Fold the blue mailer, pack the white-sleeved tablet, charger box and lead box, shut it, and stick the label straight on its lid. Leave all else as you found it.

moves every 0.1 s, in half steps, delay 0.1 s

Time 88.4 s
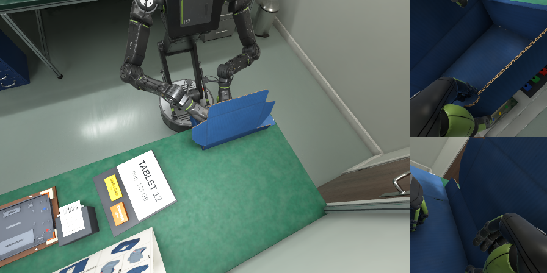C567 R523703351525596487590472467031t515524625i521570625m504570625r488571622l472572609e431689403 L545731389498600508476492597050t524458625i521395625m503390625r488393622l472396603e588698467

R516490505495526491500
R516490505494528492500
R516490505493530490500
R518490504493530490500
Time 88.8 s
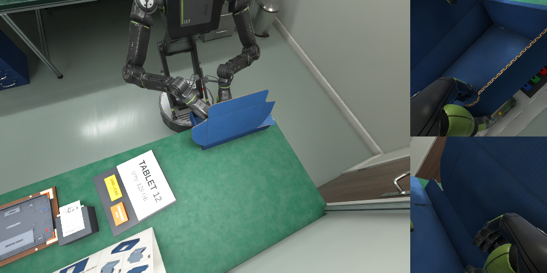C567 R526701352528594479579465450031t515524625i521570625m504570625r488571622l472572609e433694407 L545731389498600508476492597050t524458625i521395625m503390625r488393622l472396603e588698467

R518490504491530491500
R517490503492526493500
R514490502494524492500
R516490496494524492500
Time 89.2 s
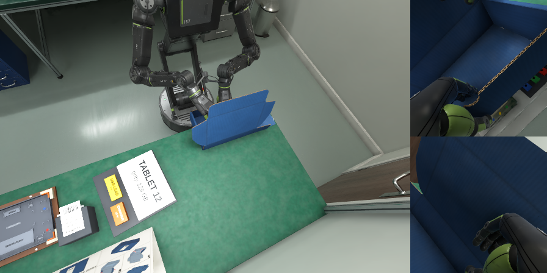C567 R529698353529590468564456436031t515524625i521570625m504570625r488571622l472572609e439701412 L545731389498600508476492597050t524457625i521395625m503390625r488393622l472396603e588698467

R519488493493524495500
R523484475493520495500
R529480452495512496500
R531480437499506498500
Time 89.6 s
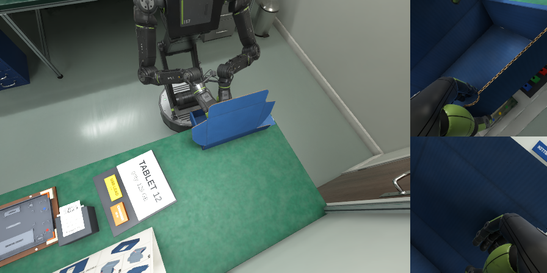C567 R533695351528586458549450429031t515524625i521570625m504570625r488571622l472572609e448704416 L545731389498600508476492597050t524457625i521395625m503390625r488393622l472396603e588698467

R531484433e533466463
R529494434e524466463
R527506439e512464462
R525514443m500502500e510466466
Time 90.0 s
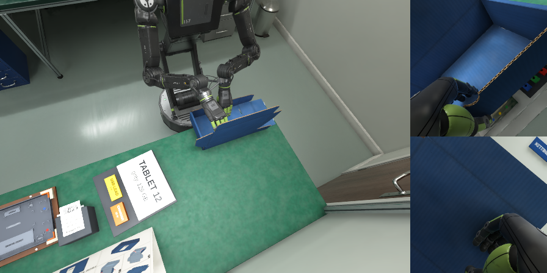C567 R539691337528586457547449428030t515524625i521570625m504568625r488571622l472572609e455697408 L545731389498600508477492597050t524457625i521395625m503390625r488393622l472396603e588698467

R524514441e519470475 L507534510
R518510460m500503500
hold
R491496522m500504501
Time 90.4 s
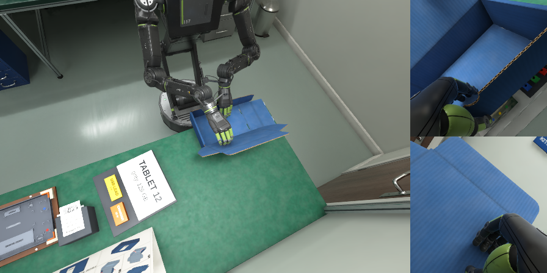C567 R544694326528586457547449428030t515524625i521570625m504568624r488569621l472572609e459691403 L545731389498600508476492597050t524457625i521395625m503390626r488393622l472396603e588698467

R474490560
R467496577504498503500
R468506570508496507500m500501501
R474520554515492512500m500499500
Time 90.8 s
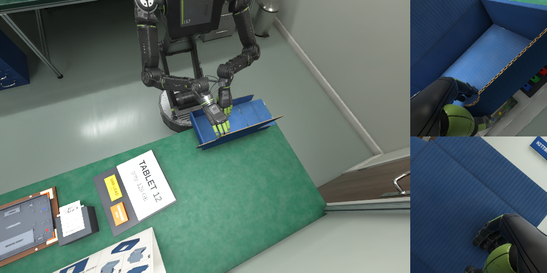C567 R539692337528586458547449428032t515524625i521570625m504572625r488571622l472572609e453696407 L545731389498600508476491597050t524457625i521395625m503390626r488393622l472396603e588698467

R480532539522488516500m500498500
R482540531524486517500
R482542527525484519500
R488530520518488513500
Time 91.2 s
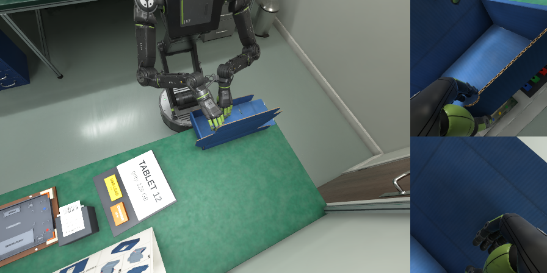C567 R533698348521594472558465426031t515524625i521570625m504570626r488571622l472572609e447697407 L545731389498600508476491597050t524457625i521395625m503390626r488393622l472396603e588698467

R496512506
R502504499503500501500
hold
hold
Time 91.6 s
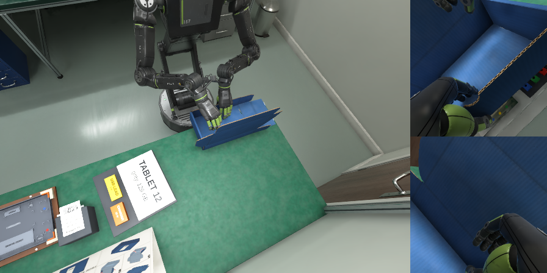C567 R531703351517597480563474427031t515524625i521570625m504570626r488571622l472572609e446696406 L545731389498600508476491597050t524457625i521395625m503390626r488393622l472396603e588698467

R502500499
Lt498519504m502506499
Lt497530503
Lt498531501m502507500
Lt496539495m501512503
